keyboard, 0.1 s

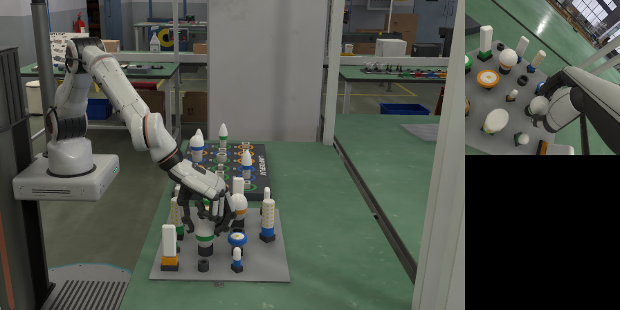R -62 584 1145, 0 100 0, 100 0 -2, 49, tips 21 28 176, 34 99 178, 9 99 178, -14 57 94, -30 55 84. Base. Camera 662, 0 32 95, 100 -1 0

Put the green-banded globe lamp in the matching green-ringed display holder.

> r4 x17 thumb 0 3 -1 index 0 -1 0 middle 0 -1 0 ring 0 0 -1 little 0 0 -1
